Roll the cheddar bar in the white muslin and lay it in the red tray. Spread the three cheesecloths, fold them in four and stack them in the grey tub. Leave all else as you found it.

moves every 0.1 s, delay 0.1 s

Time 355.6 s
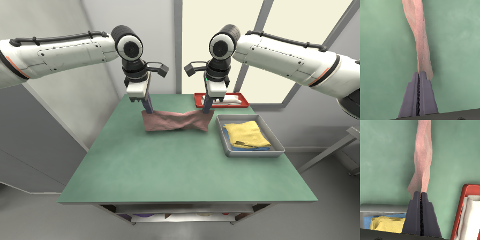C543 R530581350500597524500476597002e595527296 L470581349499597525500525403002e406519291 E500543

R500520479504500500500 L500520479504500500500
R500519479504500500500 L499519479504500500500
R500519478504500500500 L499519479504500500500
R500520478504500500500 L500520479504500500500e491504495
R500520479504500500500 L500519479504500500500
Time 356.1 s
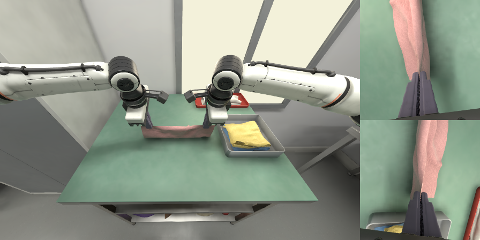C543 R530591339500595531500469595002e600531293 L470591339499595532500532405002e401522289 E500543

R501519479505500500500 L500519478505500500500
R500518478505500500500e507507497 L500519478505500500500
R500517477505500500500e505505498 L500518477505500500500
R500517476505500500500 L500516477505500500500
R500515476506500500500 L500515476505500500500
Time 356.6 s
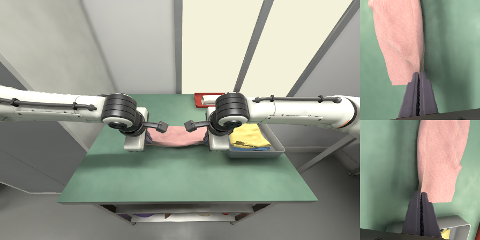C543 R530601327500591540500460591002e604535291 L470601327500591541500541409002e397526287 E500543

R500513475505500499500 L500514475505500500500
R500511474503500499500 L500511474504500500500
R500509474502500500500 L499509473
R500506478 L499505478
R500503484 L500503484
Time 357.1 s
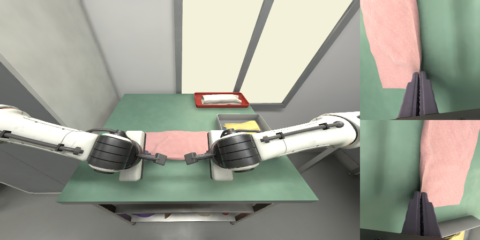C543 R530607313500588548500452588002e604540291 L470607313500588548500548412002e397531288 E500543

R500501492 L500502492
L500501497
hold
hold
R500499500500500500514 L500499501501500500514
hold
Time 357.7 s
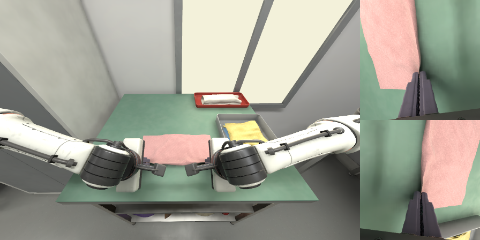C543 R530608309500588548500452588002e603542291 L470608308500588548500548412002e398532288 E500543

R500499500 L500499499e502495501
R500499499500500500504 L500499499500500500516e502494501
R500497497 L500497498e501498500
R500494495 L500494495499500500500
R500488492498500500500 L500488492497500500500
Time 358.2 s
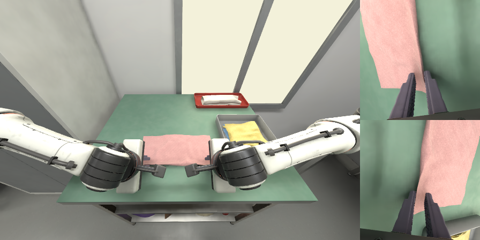C543 R530607308500588548500452588018e603541292 L470608308500588548500548412018e398531288 E500543

R500481490494500500500 L500481490494500500500
R500474493491500500500 L500475493491500500500
R500472498489500500500 L500472498489500500500
R500482500492500500500 L501481500492500500500
R499494500
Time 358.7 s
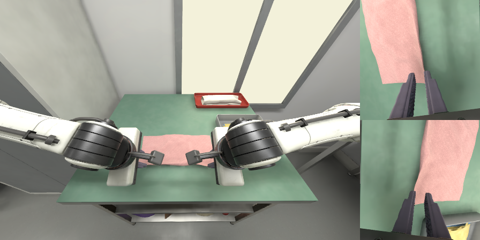C543 R530595305500594535500465594018e604534291 L470596305500593536500536407018e396523285 E500543

R500499500 L500500500
hold
R500500500 L499500500500500500503
R498500502499502500500 L497499500
R495499504499505501503 L494498500499499500506
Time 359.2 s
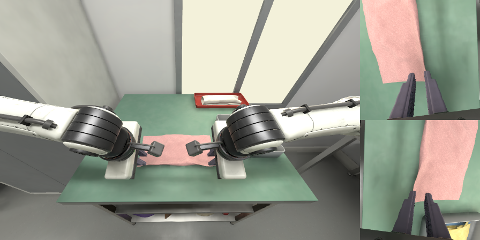C543 R530595305500594534500466594018e604534291 L470595305500594534500534406018e395523285 E500543

R492498506498509502500 L490497501498498500500
R491498507497511503506 L487496501498497499511
R489498509497513504500 L484495502498497499500
R487498510497515504503 L482495501497497499505
R487499510496516504500 L481494502496496499500
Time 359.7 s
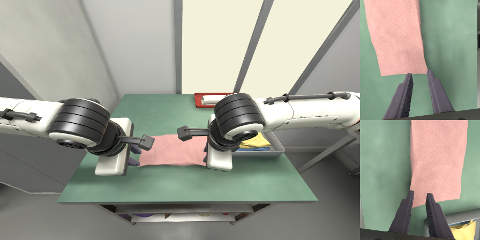C543 R525594309501596529520471594027e597534295 L463593305499595531505531405034e387523278 E500543

R487499510496516504503 L481494502497496499505
R488499510496516504500 L481494502497496500500
R488499509497516504503 L481495501497496500505
R488500509497515504500 L481494502497496499500
R488500509497515504503 L481494502497497499505e487498482
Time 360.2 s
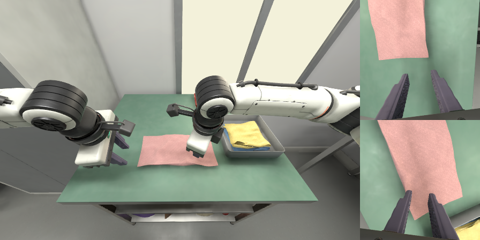C543 R518593313502598522547480586033e592535297 L454590306499597526512525404044e381524271 E500543

R488500508496516504500 L481494501497497499500
R488500507496516504500 L482495501497496499505
R488500508497516504500e489498504 L482495502497496499500
R489501508497516503500 L482494502496496500504
R489502508497516502500 L483494501497497500500
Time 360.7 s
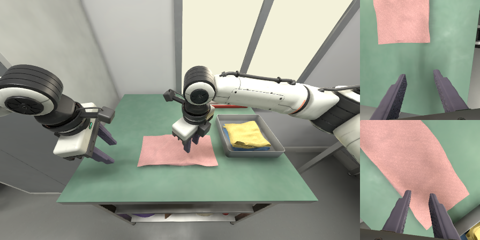C543 R511593318501599514574490567036e584536300 L442587307500598519519519404058e375524261 E500543

R488503508498516501504 L485495501498497500500
R488503508498516501500 L488497501498498500500
R488505508498516501505 L493498501
R488506508497516502500 L497499501500499500500
R489508507497517502506 L499500500500499500503
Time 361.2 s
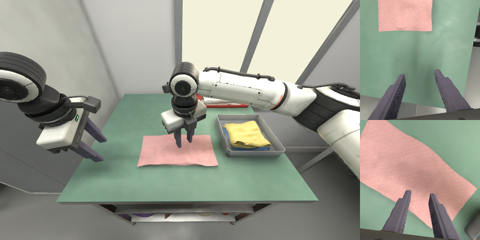C543 R505595322502600509590494544036e577537302 L436585307500599515523515404058e373525258 E500543

R490509506498517501500 L500500500
R491510506498516501500
R493511505497516502500
R494512503497516502500
R497514501498513501500
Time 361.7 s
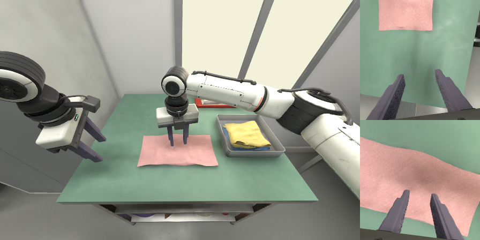C543 R500600325501600502599499514042e571541302 L436585307499599515523515404061e373525258 E500543

R498515500499509500503
R499517500500505500500
R500518500
R501515500
R500509501
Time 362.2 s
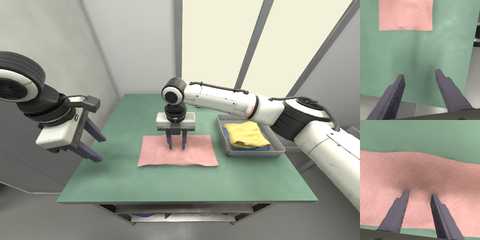C543 R499610326501600500600499499045e570546302 L436585307499599515523515404061e373525258 E500543

R500504500
R500501499500500500497
R500501500
hold
hold
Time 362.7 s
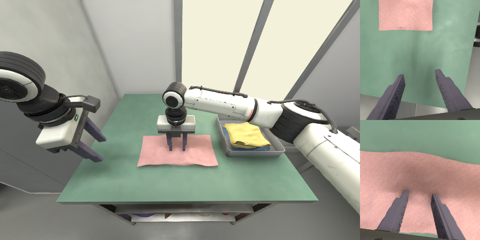C543 R499611326500600500600500499042e570547302 L436585307499599515523515404061e373525258 E500543

hold
hold
R500501500500500500494
hold
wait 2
R501501500500500500494
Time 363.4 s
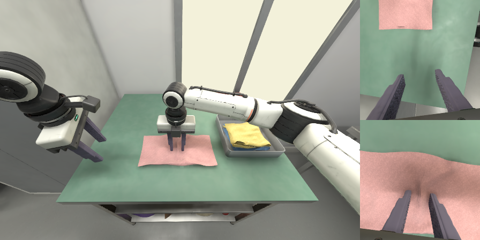C543 R499611326500600500600500499036e570547302 L436585307499599515523515404061e373525258 E500543

hold
hold
R500501500
R500501500500500500494
hold
hold
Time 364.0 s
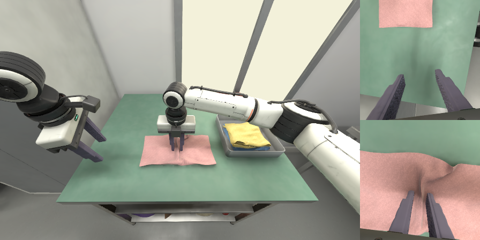C543 R499611326500600500600500499024e570547302 L436585307499599515523515404061e373525258 E500543

hold
R501501500499500499494
hold
R500501500500500500500
hold
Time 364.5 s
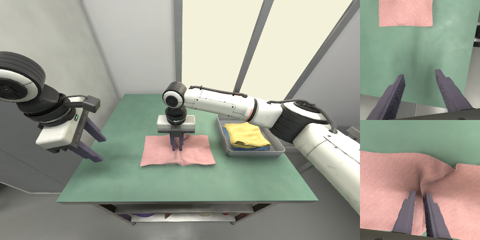C543 R499611326500600500600500499018e570547302 L436585307499599515523515404061e373525258 E500543

R500501500500500500494
hold
hold
hold
R500501500500500500494
R500502500500500500494
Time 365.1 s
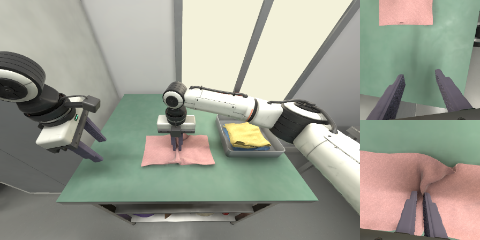C543 R499611326500600500600500499013e570547302 L436585307499599515523515404061e373525258 E500543

R501502500500500500495
hold
hold
hold
hold
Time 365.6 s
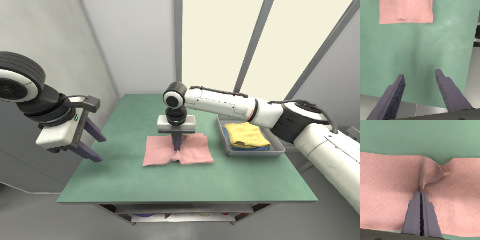C543 R499611326500600500600500499002e570547302 L436585307499599515523515404061e373525258 E500543

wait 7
R500497500e498495501
R500493500e499493501
R500486500e500492501
R500482500e501490501
R500480500
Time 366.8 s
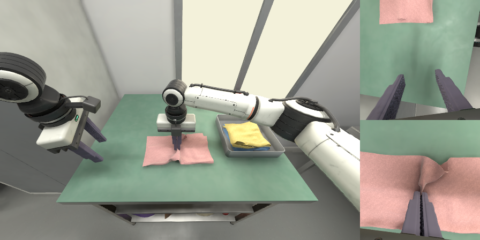C543 R499607326500600500600500499002e570544302 L436585307499599515523515404061e373525258 E500543

R500481500
R500484500
R500489500
R500494500
hold
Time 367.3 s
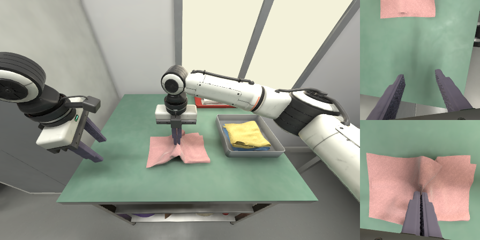C543 R499599326500600500600500499002e570540302 L436585307499599515523515404061e373525258 E500543

hold
hold
R499495500
R498488499
R498481499
R498476499
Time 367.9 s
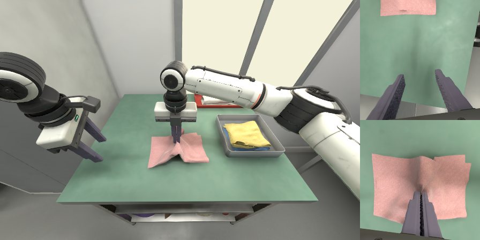C543 R499596326500600500600500499002e570539302 L436585307499599515523515404061e373525258 E500543

R498472499
R500470500e496475500
R503468501e499470499
R506468503e504473497
R513470507499499500500e507475496
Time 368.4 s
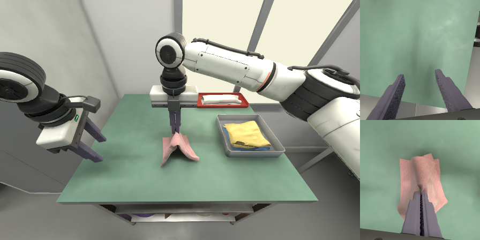C543 R499579326500600500600500499002e569525302 L436585307499599515523515404061e373525258 E500543

R520473510e512478495
R523481511e516486495
R525491512
R526498513
R527500513e518497496
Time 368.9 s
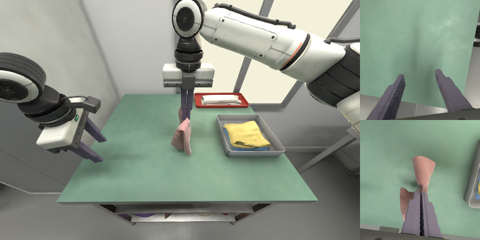C543 R509569331500600499600500500002e575519300 L436585307499599515523515404061e373525258 E500543

R528501513e519492494
R529500514e520494493
R529501513
R526501512
R520501510
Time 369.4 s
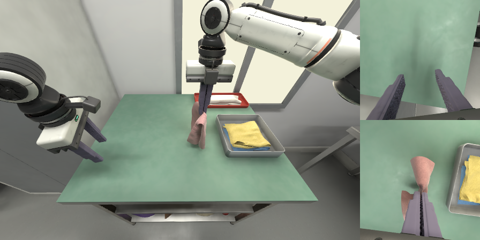C543 R526569339500600499600500500002e587518297 L436585307499599515523515404061e373525257 E500543

R514500507
R508500503
hold
R500500500501499500500
R499500500
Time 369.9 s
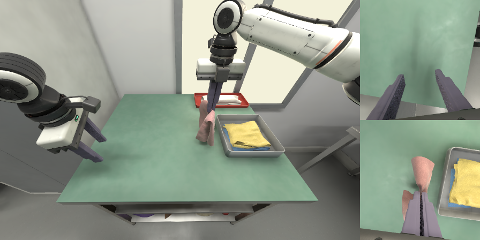C543 R531569341500600500600500500002e589518296 L436585307499599515523515404061e373525258 E500543

R499500500500500500500
hold
hold
hold
hold
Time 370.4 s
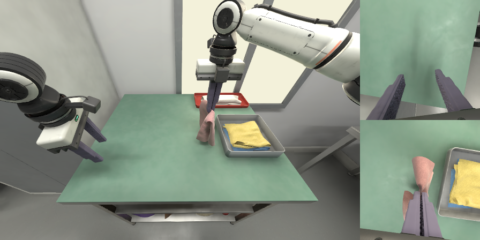C543 R531569341500600500600500500002e589518297 L436585307499599515523515404061e373525258 E500543

hold
hold
hold
hold
hold
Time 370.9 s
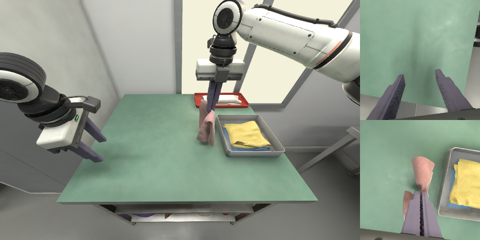C543 R531569341500600500600500500002e589518297 L436585307499599515523515404061e373525258 E500543

hold
hold
hold
hold
hold
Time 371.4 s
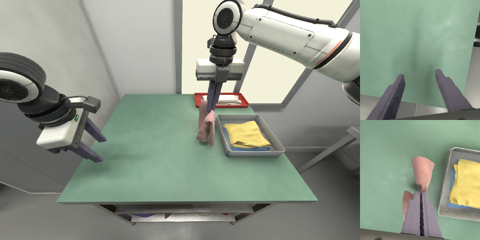C543 R531569341500600500600500500002e589518297 L436585307499599515523515404061e373525258 E500543

hold
hold
hold
hold
hold
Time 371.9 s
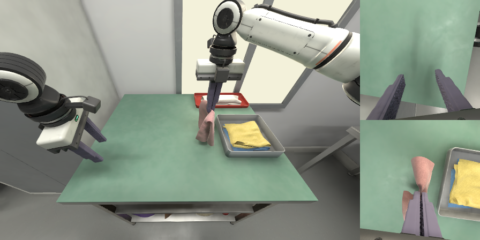C543 R531569341500600500600500500002e589518297 L436585307499599515523515404061e373525258 E500543

hold
hold
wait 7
R504501501500500501500
R508502501
R513504501500500503500
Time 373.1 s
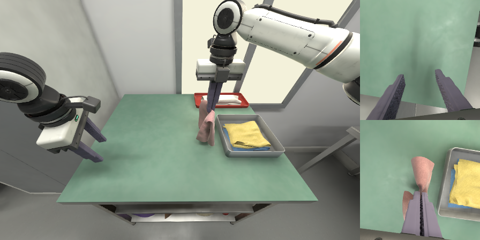C543 R532570341500600500600500500002e590519296 L436585307500599515523515404061e373525258 E500543

R517505502500500504500
R521506502500500504500
R523508502500500504500
R523509501500500504500
R523510501500500505500
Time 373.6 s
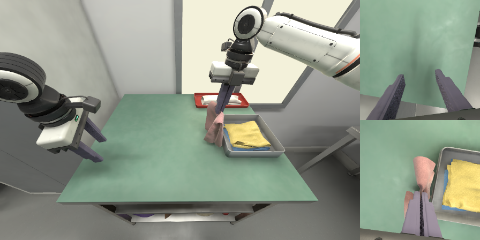C543 R542573342493600500600507500002e602524291 L436585307500599515523515404061e373525257 E500543

R522511501500500506500
R521511500500500507500e522508486
R520512500500500507500
R520514500500500508500
R520514500500500508500
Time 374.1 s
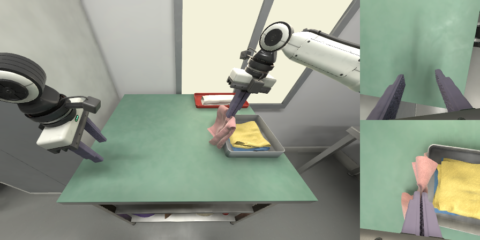C543 R553579343482598500598518500002e611528285 L436585307500599515523515404061e373525258 E500543

R520514500500500508500
R520513499500500508500
R520512500500500508500
R521512501500500508500
R522512500500500508500
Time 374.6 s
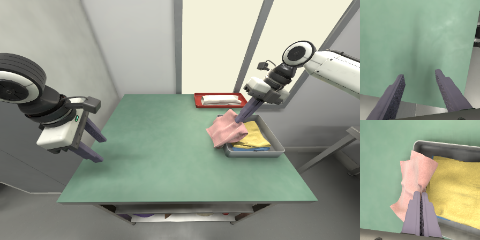C543 R564586342467594500594533501002e621535277 L436585307500599515523515404061e373525257 E500543

R522511500500501508500
R522511500500501507500
R521511500500500506500
R522510500500500506500
R522510500500500506500
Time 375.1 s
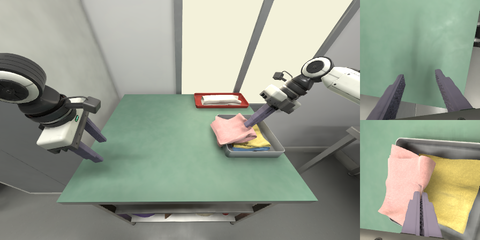C543 R576592342454589500589546500002e626540270 L436585307500599515523515404061e373525257 E500543

R523510500500500505500
R522511500500500504500
R522512500500500503500e502500496
R521511500e501499499
R518509500500500501500
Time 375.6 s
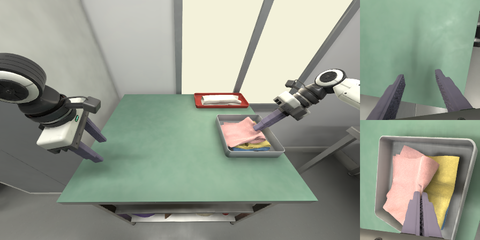C543 R589599342446584500584554500002e628542267 L436585307499599515523515404061e373525257 E500543

R513507499
R509505500
R505503500
R501501500
hold
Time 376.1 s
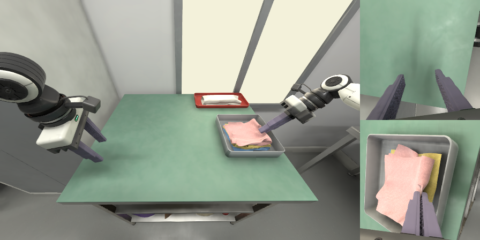C543 R595602342445584500584555500002e628543267 L436585307499599515523515404061e373525258 E500543

hold
hold
R503501500
R505503500500500500513
R504502500
hold
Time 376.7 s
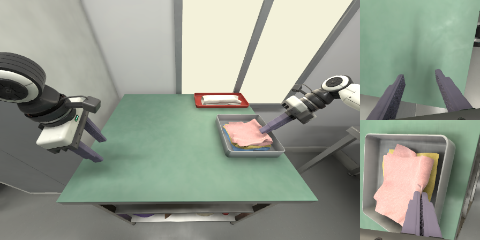C543 R596602342446584500584554500002e627543268 L436585307499599515523515404061e373525258 E500543

R501498500
R502497500500500499500
R505494500500500497500
R507491500500500495500
R509488500500500493500
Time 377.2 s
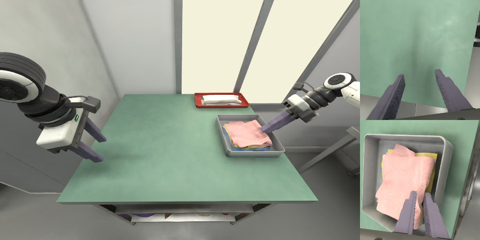C543 R598600342448585500585552500015e627542268 L436585307499599515523515404061e373525258 E500543

R509486500500500492503
R508482500500500491500
R506478500500500489511
R500473498500500486500
R494471496500500485508
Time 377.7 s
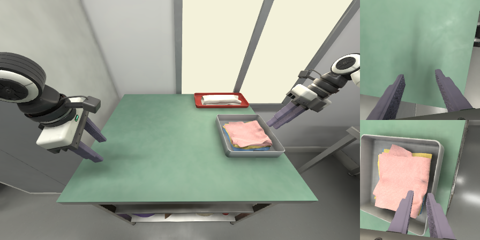C543 R601589342467594500594533500026e628536268 L436585307499599515523515404061e373525258 E500543

R492476493500500488500
R492484490499500492517
R490485486499500493500
R486482482500499492514
R483484479500499492500
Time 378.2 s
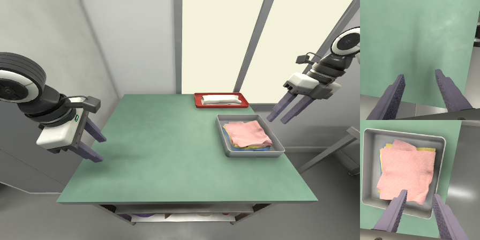C543 R597579337484599500599516500062e628532267 L436585307499599515523515404061e373525257 E500543

R483489477499500493510e503493494
R483493476499500495500e503493494
R482494475499500497510
R481495474499500498500
R481496474499500498510
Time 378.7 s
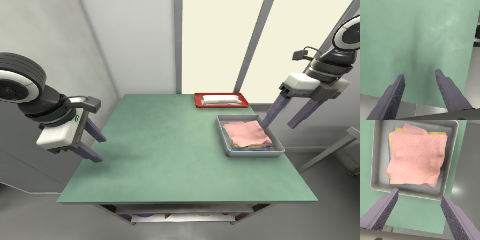C543 R587574324495600500600505500085e630528264 L436585307499599515523515404061e373525258 E500543

R482498472500500497500
R482498472500500497505
R484499476499500498500
R489499483499500499500
R494500491
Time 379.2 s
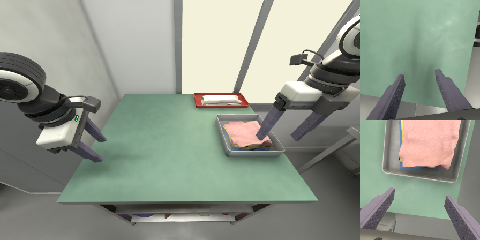C543 R578572309500600501600500500100e631528262 L436585307499599515523515404061e373525258 E500543

hold
hold
hold
hold
hold
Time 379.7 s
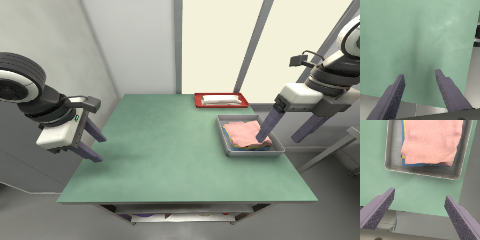C543 R577572309500600500600500500100e631528262 L436585307499599515523515404061e373525258 E500543

hold
hold
hold
hold
hold
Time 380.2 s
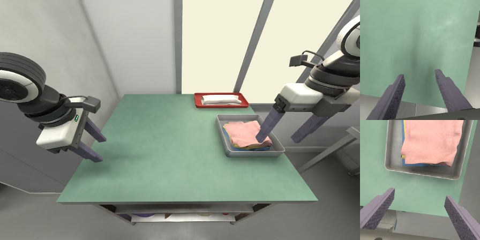C543 R577572309500600500600500500100e631528262 L436585307499599515523515404061e373525258 E500543

done
